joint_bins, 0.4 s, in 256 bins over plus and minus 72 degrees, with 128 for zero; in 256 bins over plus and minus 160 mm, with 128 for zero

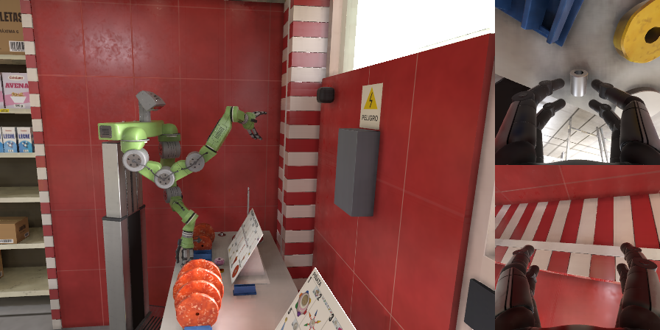R joints -19 55 50 43 72 -98 9, 647 178 772, 44 86 -26, 12 23 97, 126, tips 18 -74 147, 18 74 147, -18 74 147, -18 -74 147. L joints -48 -27 55 58 42 -102 -144, 274 -86 24, -13 -13 -98, 73 -69 0, 39, tips 19 28 147, 18 -28 147, -18 -27 147, -18 27 147. Torso joints 766. Base. Camera 919 -1637 864, -18 97 -17, 98 19 1

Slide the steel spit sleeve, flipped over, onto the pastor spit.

128 128 128 128 128 128 128 255 128 128 128 128 128 128 128 128 128 128 128 128 122 129 129 127 120 125 137 80 128 128 128 128 128 128 128 128 128 128 128 128 128 128 128 128
